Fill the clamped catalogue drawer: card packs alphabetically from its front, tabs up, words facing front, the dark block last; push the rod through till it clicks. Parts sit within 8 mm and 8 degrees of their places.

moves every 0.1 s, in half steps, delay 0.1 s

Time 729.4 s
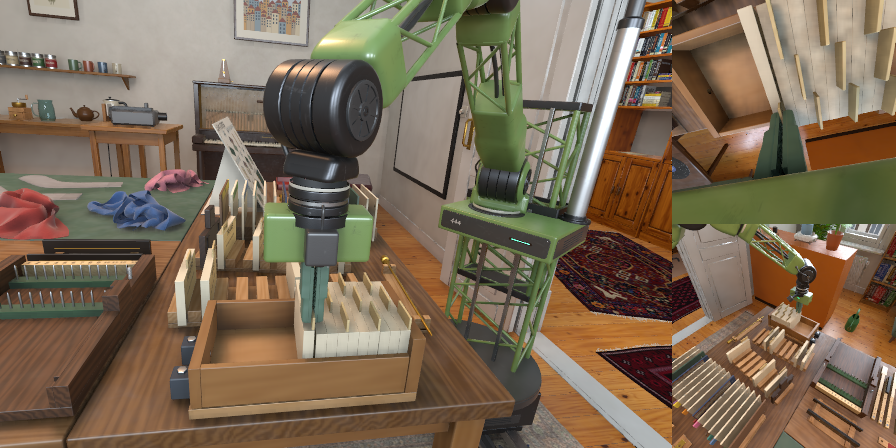C518 R499567343500600500598500518002e557447425

R500506500500498500510
hold
hold
hold
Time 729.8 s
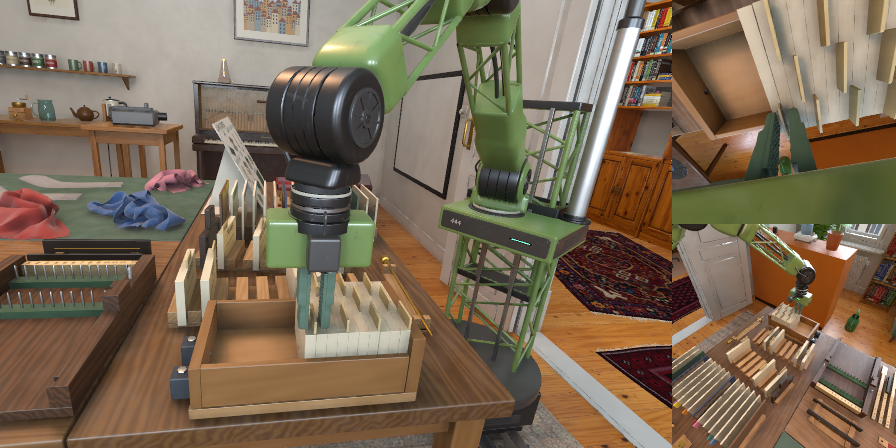C518 R499568343500600500598500518016e557447425

hold
hold
hold
hold
R500502500
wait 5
R500488500
R499476506
R498468532
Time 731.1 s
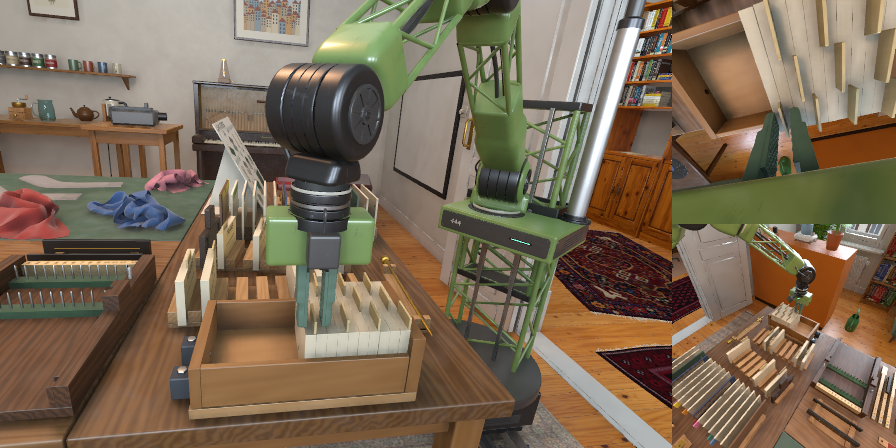C518 R499565343500600500598500518016e557446425

R498472562
R498482585500498500500
R499494597
R496502601500496500500
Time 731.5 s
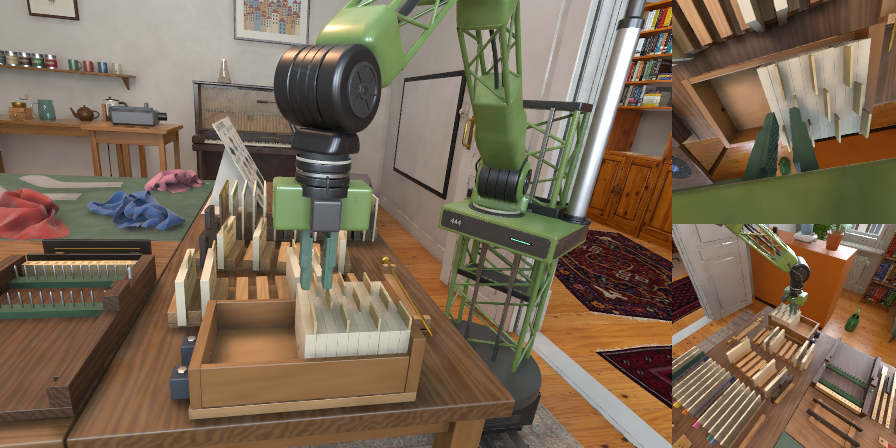C518 R498562360500600500598500519016e558435436

R498502600
R498506600502498499500
R497510598502498499500
R496512596502496499500
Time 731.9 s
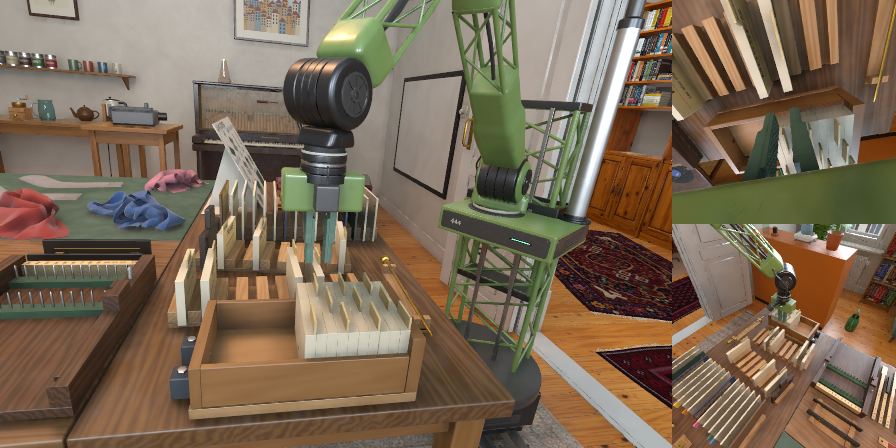C518 R498563381500600500598500521016e557426448

R498512588
R499510564500498500500
R499506540
R500502519
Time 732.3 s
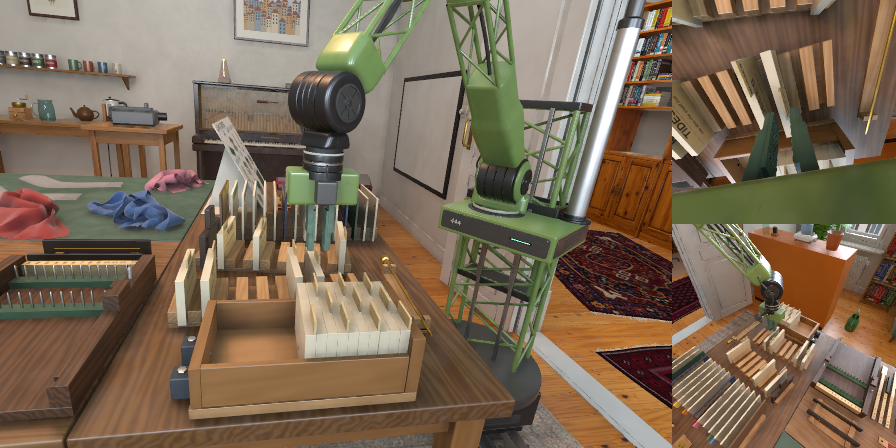C518 R498565395500600499597500523016e556422454

hold
R500500500
hold
hold
hold
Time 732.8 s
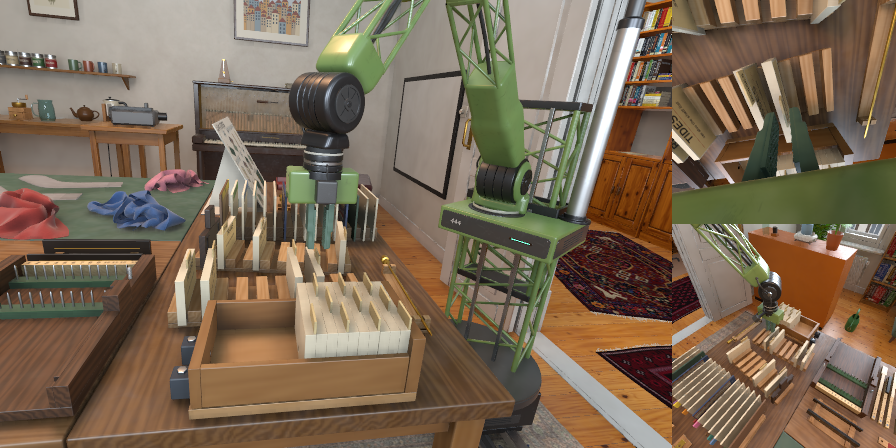C518 R497565397500600500597500523016e555421456

R499514498
R501526497
R501530497
R500520500500502500500
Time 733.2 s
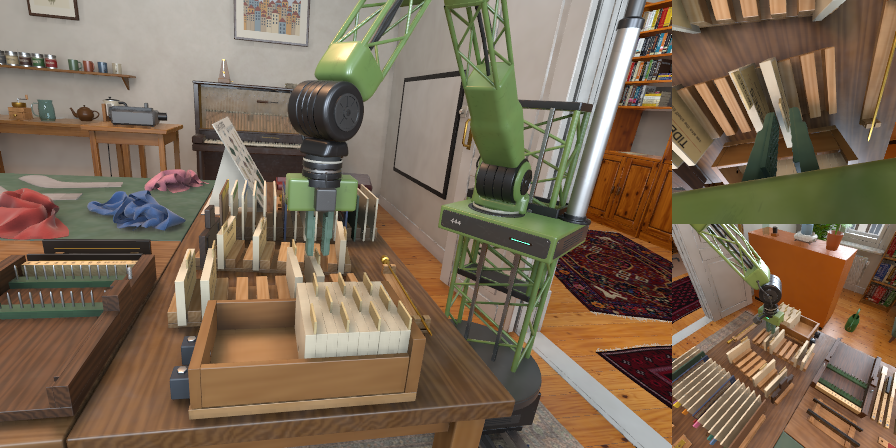C518 R497569396500600500597500523016e554423454

R500510500
R500504500500500500500
hold
R500500500500500500484
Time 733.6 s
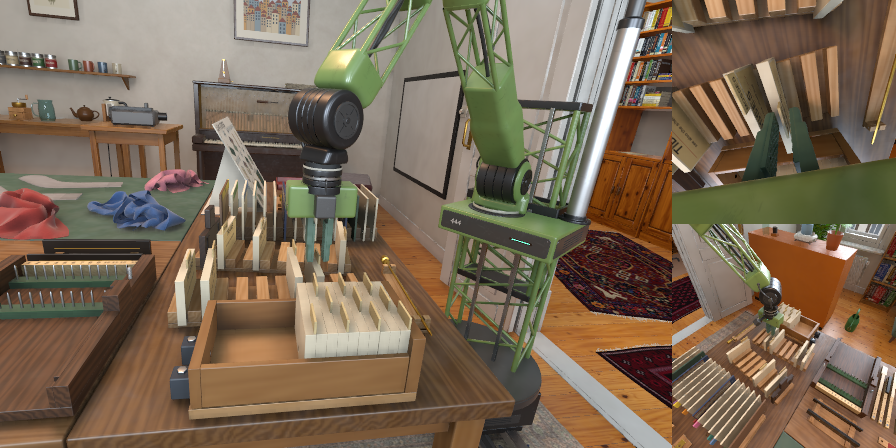C518 R497571396500600500597500523016e553424453

R500500500
hold
hold
hold
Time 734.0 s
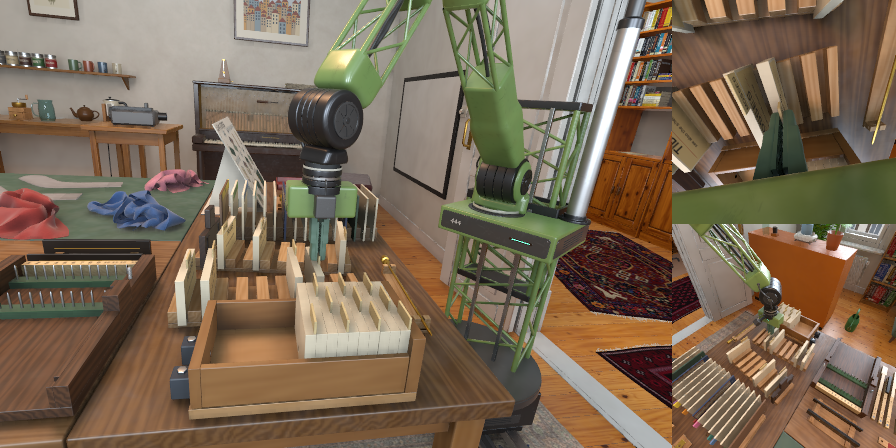C518 R497571396500600500597500522002e553424453

hold
R500494500
R500480500
R500456500
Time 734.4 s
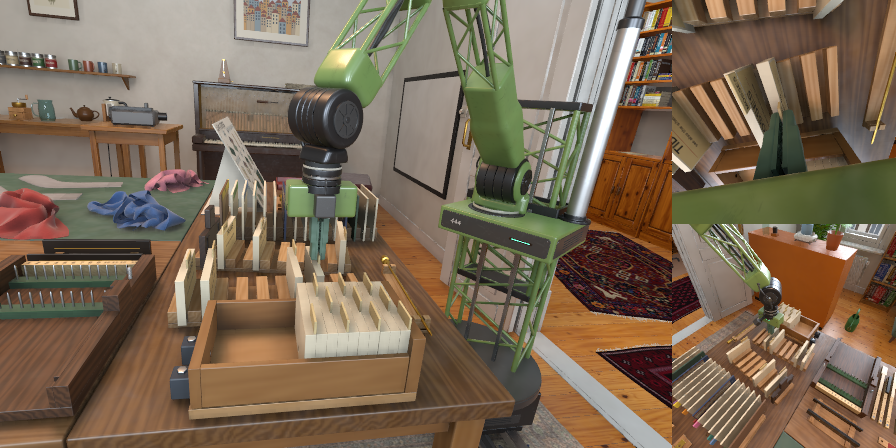C518 R497569396500600500597500522002e554423454

R500430500
R499410498
R500402496
R497412476
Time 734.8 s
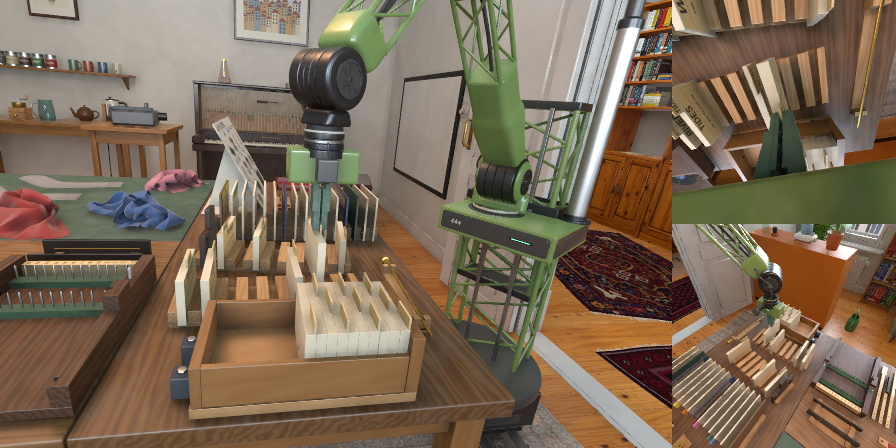C518 R497554396500600500597500522002e558418458

R495430447
R490458419
R487484407
R488500400
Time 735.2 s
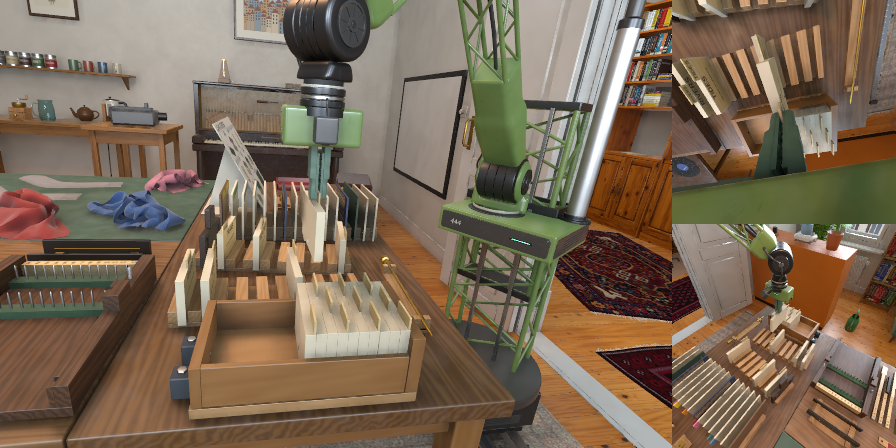C518 R495541381500600500597500522002e562418454

R489504399500502500500
R489504401498504501500
R487506407498506501500
R491506424
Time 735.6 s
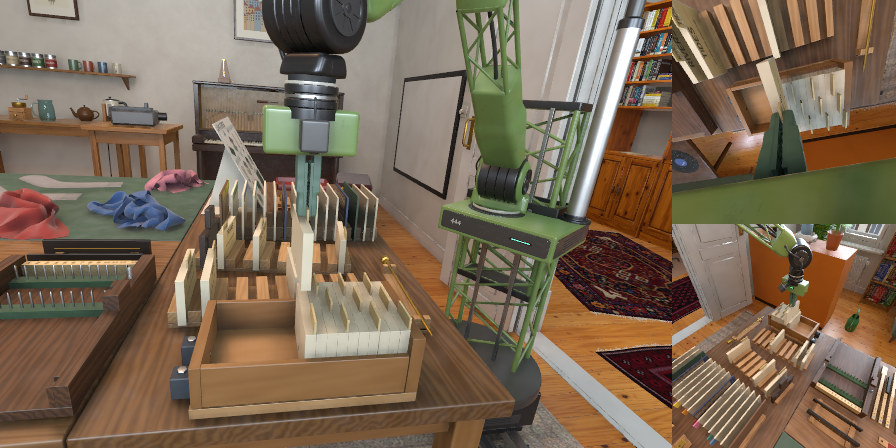C518 R493542360500600500598500520002e559430441

R495506447500504500500
R497502472
hold
R499500498
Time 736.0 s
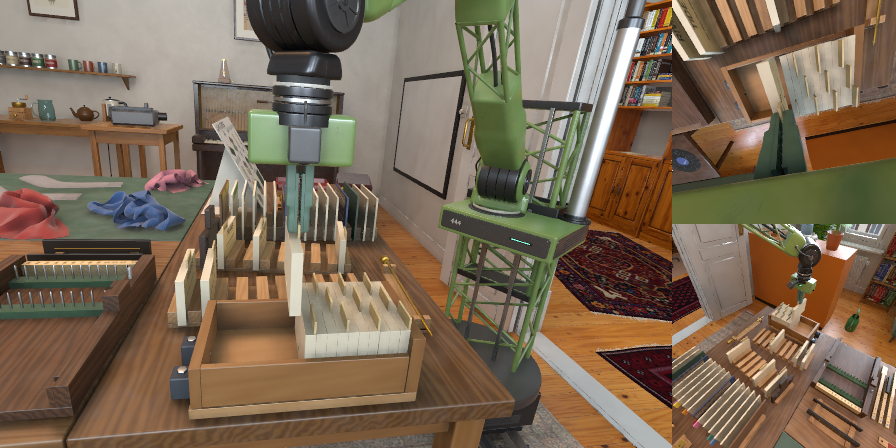C518 R492543352500600501598500518002e557435436

hold
hold
hold
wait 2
R500512500
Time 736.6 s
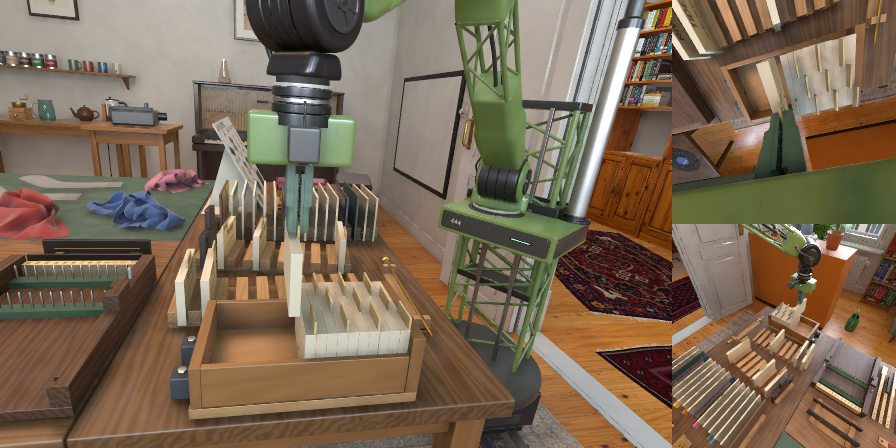C518 R492543352500600500598500518002e558435436

R500528500
R500548500
R502560499
R502566499
